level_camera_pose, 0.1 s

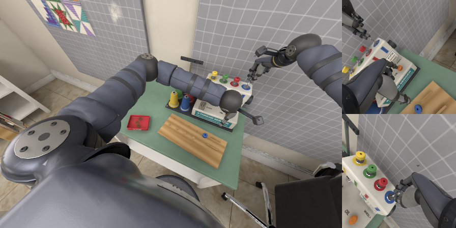R 406 364 477, 0 100 -1, 13 1 99, 3, tips 14 37 124, 24 54 125, 6 56 125, -10 43 56, -22 42 51. L 281 478 316, 0 100 0, -72 0 -69, 63, tips 15 6 124, 15 -102 125, 6 -43 74, -10 -40 66, -22 -39 60. Base. Head 32 54. Camera 628, 0 81 58, 100 0 0
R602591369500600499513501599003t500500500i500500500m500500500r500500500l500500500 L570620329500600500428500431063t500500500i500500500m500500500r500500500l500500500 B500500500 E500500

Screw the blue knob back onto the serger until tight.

R602591369500600499513501599000t501509497i498496499m501495498r500500501 L567622328500600500430500428048t500488500i500514501 E499500
